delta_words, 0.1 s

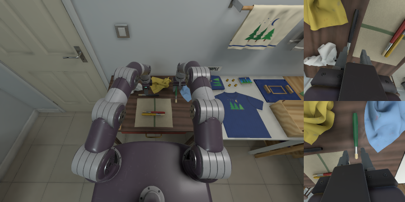R 197 750 585, 0 100 0, 100 0 3, 37. L -45 746 567, -1 100 1, 6 1 -100, 39. Base. Head 0 57. Camera 1618, 0 84 54, 100 0 0

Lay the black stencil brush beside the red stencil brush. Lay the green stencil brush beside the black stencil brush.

R right 9 down 15 away 12 cw 5 L right 17 down 18 away 11 cw 3 B500500500
